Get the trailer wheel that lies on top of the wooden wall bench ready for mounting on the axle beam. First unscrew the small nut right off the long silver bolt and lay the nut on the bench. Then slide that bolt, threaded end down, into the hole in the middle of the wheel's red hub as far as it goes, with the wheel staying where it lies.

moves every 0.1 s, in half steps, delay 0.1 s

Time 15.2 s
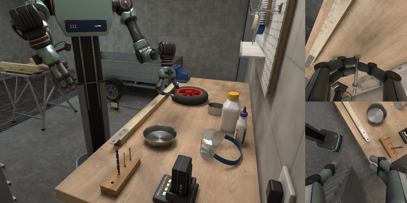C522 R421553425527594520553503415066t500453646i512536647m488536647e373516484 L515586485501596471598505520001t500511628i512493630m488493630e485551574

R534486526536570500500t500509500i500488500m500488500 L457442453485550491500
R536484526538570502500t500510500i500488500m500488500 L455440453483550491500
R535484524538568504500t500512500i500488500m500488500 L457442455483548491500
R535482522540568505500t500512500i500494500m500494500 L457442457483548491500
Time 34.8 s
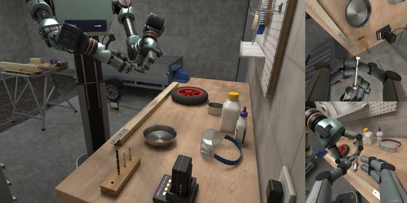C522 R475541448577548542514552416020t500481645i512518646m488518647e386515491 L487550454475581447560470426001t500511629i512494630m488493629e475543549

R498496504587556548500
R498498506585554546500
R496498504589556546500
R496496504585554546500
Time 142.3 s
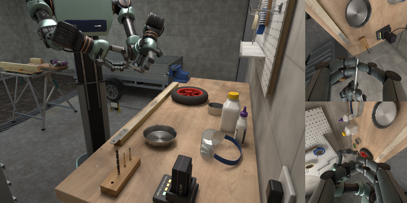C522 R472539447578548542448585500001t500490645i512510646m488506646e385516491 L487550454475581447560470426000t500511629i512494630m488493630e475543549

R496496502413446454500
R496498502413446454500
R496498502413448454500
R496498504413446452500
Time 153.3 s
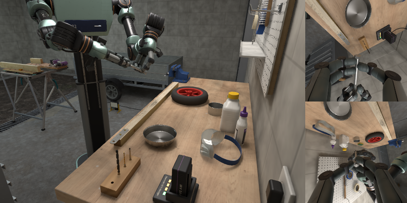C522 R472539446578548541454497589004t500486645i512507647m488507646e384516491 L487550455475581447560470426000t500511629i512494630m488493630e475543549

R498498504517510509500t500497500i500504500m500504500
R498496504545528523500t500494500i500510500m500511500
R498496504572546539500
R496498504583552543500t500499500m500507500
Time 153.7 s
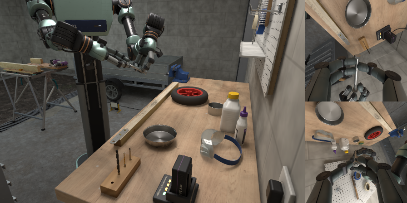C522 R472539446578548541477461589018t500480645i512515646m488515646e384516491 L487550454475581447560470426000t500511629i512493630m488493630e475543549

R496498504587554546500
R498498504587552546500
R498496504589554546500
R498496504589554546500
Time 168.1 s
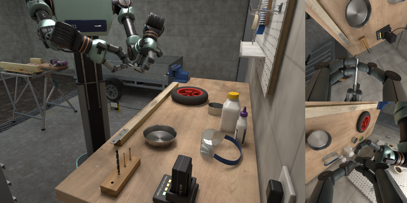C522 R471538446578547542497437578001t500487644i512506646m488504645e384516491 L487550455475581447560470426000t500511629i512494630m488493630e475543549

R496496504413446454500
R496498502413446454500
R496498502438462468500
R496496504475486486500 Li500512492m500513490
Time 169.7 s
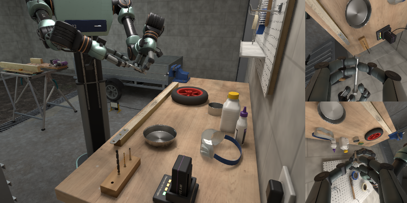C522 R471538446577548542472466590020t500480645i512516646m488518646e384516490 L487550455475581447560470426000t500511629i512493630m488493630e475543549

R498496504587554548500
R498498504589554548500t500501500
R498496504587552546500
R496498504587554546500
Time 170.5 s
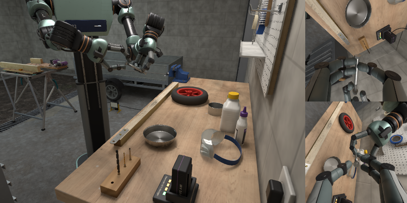C522 R471539446577548541560424475019t500481645i512518647m488518647e384516491 L487550454475581447560470426000t500511629i512493630m488493630e475543549

R498496504585552546500
R498498504587554546500
R498498504587554546500
R496498504589554548500
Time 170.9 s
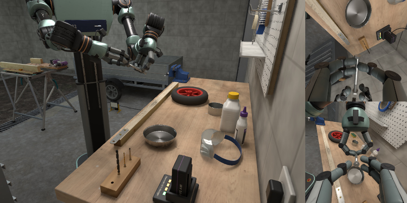C522 R471539446578548541554483418019t500481645i512518647m488518647e384516491 L487550454475581447560470426000t500511629i512493630m488493630e475543549

R496496504587554548500
R496498504587554548500
R498498504587554546500
R498496502587554546500
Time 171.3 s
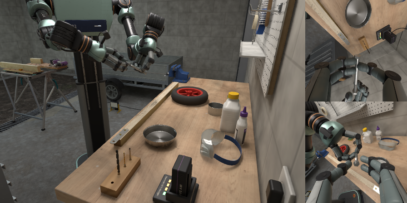C522 R471538446577548542512554416019t500481645i512518647m488518647e384516490 L487550454475581447560470426000t500511629i512493630m488493630e475543549

R498496502589554546500
R498498504587554546500
R496498504585554546500
R496498504585554546500
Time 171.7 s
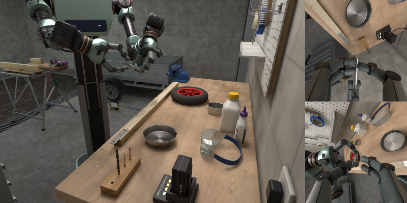C522 R471538446578548541460588473019t500481645i512518647m488518647e384516490 L487550454475581447560470426000t500511629i512493630m488493630e475543549

R498498504585552546500
R498498504589554548500
R498496504587554546500
R498496504585552546500
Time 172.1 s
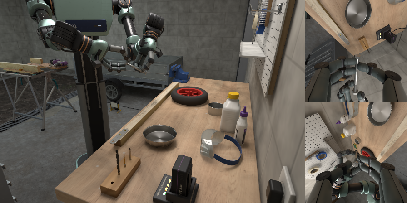C522 R471538446578548541437562547019t500481645i512518647m488518647e384516490 L487550454475581447560470426000t500511629i512493630m488493630e475543549

R498498504572542539500
R496496504537522518500
hold
hold
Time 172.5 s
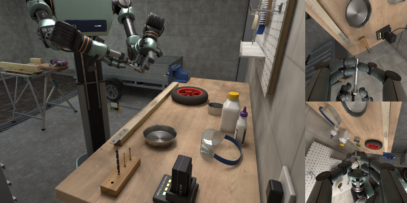C522 R471538446578547542441530575019t500481645i512518647m488518647e384516490 L487550454475581447560470426000t500511629i512493630m488493630e475543549

R498498504
R498498504498500502500t500505500i500494500m500495500
R498496504496500502500
R500496506496500502500t500505500i500494500m500495500
R500496506496500504500t500500499i500494500m500495500
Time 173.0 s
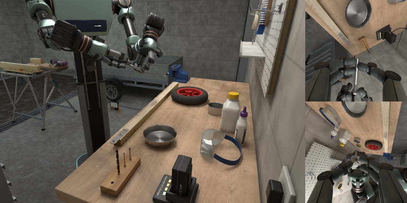C522 R471538446577549541441531574012t500485646i512513647m488514647e384516491 L487550454475581447560470426000t500511629i512494630m488493630e475543549

R498496506496500502500t500499500i500494500m500495500
R498498504496498500500i500494500m500495500
R498498504i500494499m500495500
R498496504498498500500i500499499m500495500
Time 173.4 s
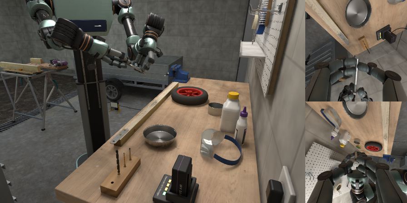C522 R471538446576551540440533573007t500484646i512508647m488509647e385516491 L487550455475581447560470426000t500511629i512493630m488493630e475543549

R496498504496498498500t500503499i500497499m500498499
R498496504492496495500t500506498i500496498m500498498
R498498504475484486500
R496496504444464470500t500506498i500495498m500498499
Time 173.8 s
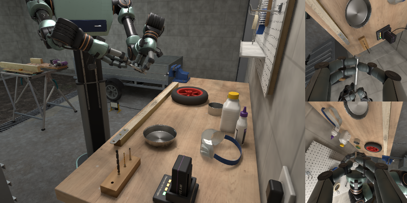C522 R471538446576551540438538569004t500485645i512506647m488506646e385517491 L487550454475581447560470426000t500511629i512493630m488493630e475543549

R496498502422450461500t500506498i500494498m500497499
R496498502415444456500t500507497i500493497m500496498
R496496504415442454500t500508497i500492497m500495498
R496496504415444454500t500509496i500492496
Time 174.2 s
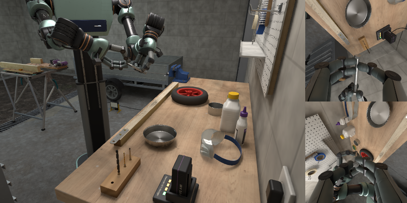C522 R471538446576551540442581509002t500486645i512505646m488506645e385517491 L487550454475581447560470426000t500511629i512494630m488493630e475543549

R496496504415444454500
R496498504415444456500t500509496i500491496m500495498
R496498502413444456500
R498498502413444454500
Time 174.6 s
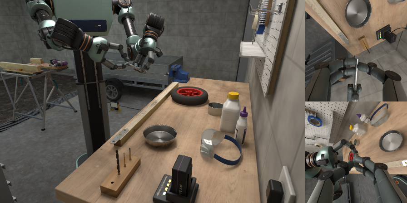C522 R471538446577551540482576437001t500487645i512505646m488505645e385517491 L487550454475581447560470426000t500511629i512494630m488493630e475543549

R498496504415444454500
R496496504413442454500
R496498504413442456500
R496498502413442456500
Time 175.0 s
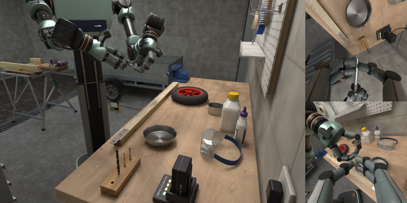C522 R471538446577550540535520408001t500487645i512505646m488505645e385517491 L487550454475581447560470426000t500511629i512494630m488493630e475543549

R496496504413442454500
R496496504413442454500
R496498504415444454500
R496498502415444454500
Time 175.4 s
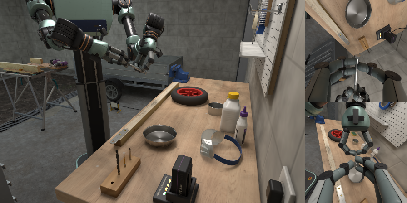C522 R471538446577550540564450442001t500487645i512505646m488505645e385517491 L487550454475581447560470426000t500511629i512494630m488493630e475543549

R496498502413442454500
R496496504411442456500
R496496504411442454500
R498496504415444456500
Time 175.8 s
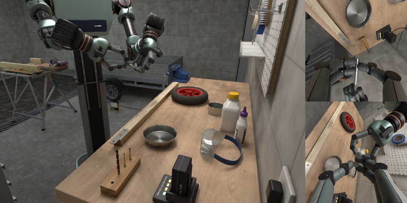C522 R471538446576551540549414516001t500487645i512505646m488505645e385516491 L487550454475581447560470426000t500511629i512494630m488493630e475543549

R496496502415444456500
R496496504413442454500
R496498504413444454500
R496498504413444454500
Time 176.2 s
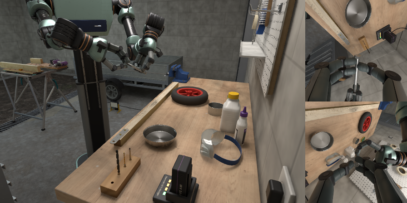C522 R471538446576551540500437578001t500487645i512505646m488505645e385517491 L487550454475581447560470426000t500511629i512494630m488493630e475543549

R496496504415444456500
R496496502422448461500
R498498502451468475500
hold
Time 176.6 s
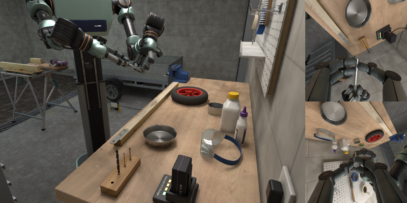C522 R471538446576551540455496589001t500487645i512505646m488505645e385516491 L487550454475581447560470426000t500511629i512494630m488493630e475543549

R496496504
R496496504i500491496m500496499
Rt500507497i500493497m500497499
Rt500502499i500498499m500499499
R496498504502502502500t500499500i500501500m500501500
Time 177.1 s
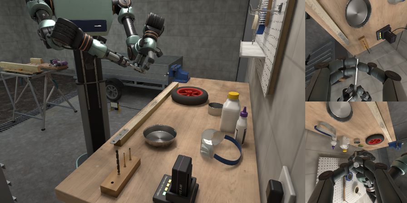C522 R471538446576551540454499589001t500487645i512505646m488505646e385517491 L487550454475581447560470426000t500511629i512494630m488493630e475543549

Rt500498500i500502500m500502500
R498498504504502502500t500497500i500503500m500504500
R498496504510506505500t500496500i500505500m500506500
R498496504519514509500t500494500i500512500m500511501
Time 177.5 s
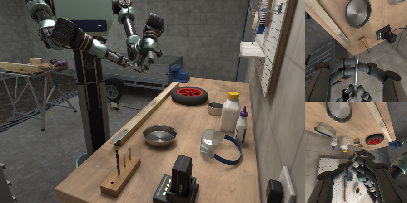C522 R471538446576551540456496590007t500484645i512508646m488508645e385516491 L487550454475581447560470426000t500511629i512493630m488493630e475543549

R496498504547530523500t500496500i500510500m500509501
R496498504572548537500t500500501
R498498502583556543500t500502500i500502500
R498498504587558546500t500502500
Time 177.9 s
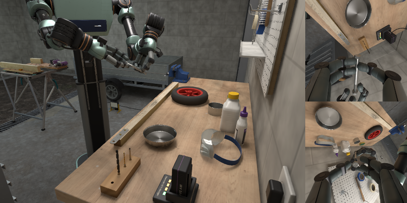C522 R471538446576551540486453587020t500480646i512518646m488517646e385517491 L487550454475581447560470426000t500511629i512493630m488493630e475543549

R498496504585556544500
R498498504585556544500
R498498504585556546500
R496498504587558546500
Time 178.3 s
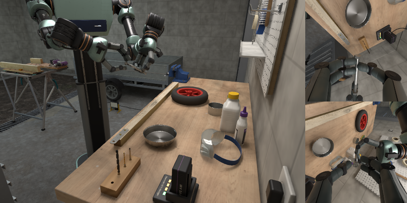C522 R471538446576551540538415536019t500481645i512518646m488518646e385516491 L487550454475581447560470426000t500511629i512493630m488493630e475543549

R496496504587558546500
R496496502585556544500
R498496502583556543500
R498498504585556544500
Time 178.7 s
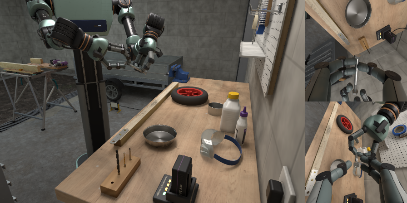C522 R471538446576551540565435460019t500481645i512518646m488518646e385516491 L487550454475581447560470426000t500511629i512493630m488493630e475543549

R498498504583556543500
R496498504583556545500
R498498504585556544500
R498498504587558544500
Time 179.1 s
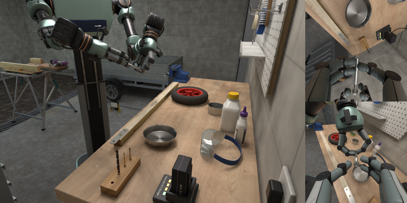C522 R471538446576551540548498412019t500481645i512518646m488518646e385516491 L487550454475581447560470426000t500511629i512493630m488493630e475543549

R496498504587558546500
R496498504585556546500
R498498504583556543500
R498496502583556543500
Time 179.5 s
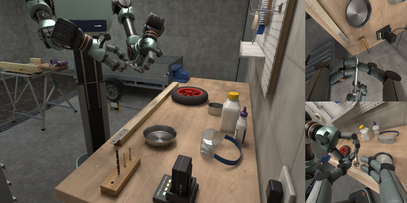C522 R471538446576551540498564423019t500481645i512518646m488518646e385516491 L487550454475581447560470426000t500511629i512493630m488493630e475543549

R498496504585558546500
R496496504585558546500
R498498504585556544500
R498498504585556544500
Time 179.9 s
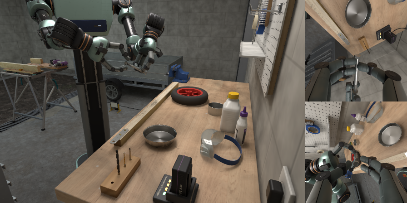C522 R471538446576551540450586486019t500481645i512518646m488518646e385517491 L487550454475581447560470426000t500511629i512493630m488493630e475543549

R496498504587558546500
R496498504587558546500
R498498504583556543500
R498498504556538530500
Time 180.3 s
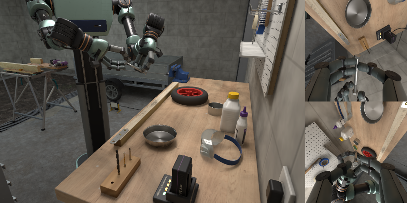C522 R471538446576551540436549559019t500481645i512518646m488518646e385517491 L487550454475581447560470426000t500511629i512493630m488493630e475543549

hold
R498496504504502502500
hold
Rt500502500i500498500m500498500
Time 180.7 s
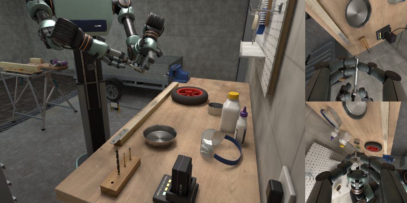C522 R471538446576551540440532574019t500481645i512518646m488518646e385516491 L487550454475581447560470426000t500511629i512493630m488493630e475543549

Rt500505500i500495500m500495500
R496496502498500498500
R496496502496498498500t500505500i500495500m500495500
Rt500499500i500495500m500495500
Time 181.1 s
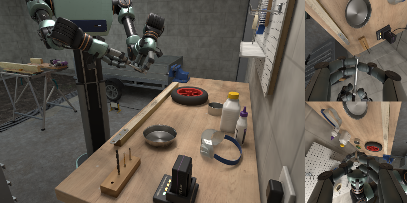C522 R471538446576551540440533573011t500485646i512513647m488513647e385517491 L487550455475581447560470426000t500511629i512494630m488493630e475543549

Ri500495500m500495500
R498496504498498498500i500495500m500495500
Ri500495500m500495500
R498498502496498498500t500501500i500497500m500498500
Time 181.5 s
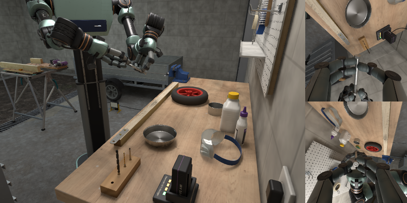C522 R471538446576551540439534572008t500483646i512508647m488508647e385516491 L487550454475581447560470426000t500511629i512493630m488493630e475543549

R498498502494496498500t500505499i500498499m500498499
R496496504490494495500t500506498i500498498m500498498
R496496504465478482500i500497498m500497498
R498498504434456466500t500505498i500496498m500497498
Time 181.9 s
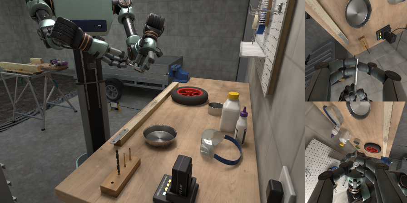C522 R471538446576551540436547561004t500486645i512507646m488506646e385516491 L487550454475581447560470426000t500511629i512494630m488493630e475543549

R498498504417444457500t500506498i500495498m500496499
R496498504413442454500t500507497i500494497m500496498
R496498504413442454500t500508497i500493497m500495498
R496496502415444454500
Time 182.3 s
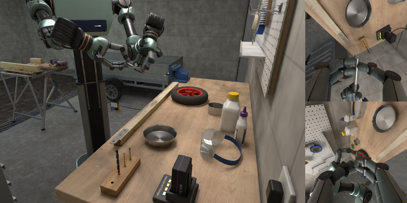C522 R471538446576551540448585490002t500487645i512507646m488505645e385516491 L487550454475581447560470426000t500511629i512494630m488493630e475543549

R496496502413442454500t500508497i500492497m500495498
R496498504413442454500m500494498
R498496504415444456500t500508497
R498496504413442454500
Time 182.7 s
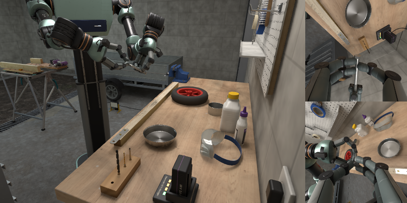C522 R471538446576551540495566425001t500487645i512506646m488505645e385516491 L487550454475581447560470426000t500511629i512493630m488493630e475543549

R496496504415442454500
R496498502413442454500
R496498502415442454500
R496496504415442456500
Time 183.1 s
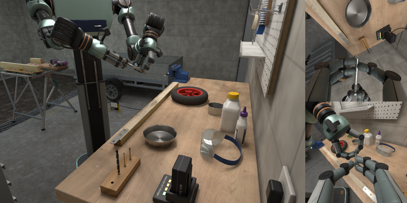C522 R471538446576551540546501411001t500487645i512506646m488505646e385516491 L487550454475581447560470426000t500511629i512493630m488493630e475543549

R496496504415444456500
R498498504413442454500
R498498504415442454500
R496496504415444454500
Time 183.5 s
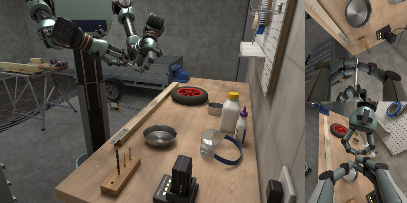C522 R471538446576551540565436459001t500487645i512506646m488505646e385516491 L487550455475581447560470426000t500511629i512493630m488493630e475543549

R496496504415442454500
R496498504415442456500
R496498502415444456500
R498498504415444454500
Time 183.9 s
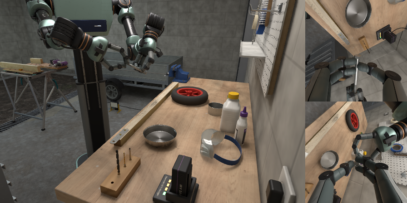C522 R471538446576551540540415534001t500487645i512506646m488505646e385516491 L487550454475581447560470426000t500511629i512494630m488493630e475543549

R498496504413442454500
R496496504413442454500t500509496i500492497
R496496504415442456500
R496498502413442454500
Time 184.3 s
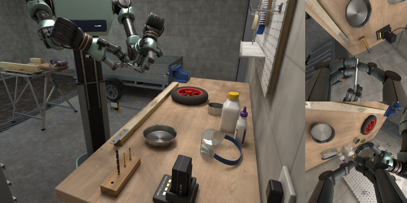C522 R471538446576551540486452587001t500487645i512506646m488505646e385516491 L487550455475581447560470426000t500511629i512494630m488493630e475543549

R498498502415444454500
R496498504434456466500
R496498504467480484500
hold
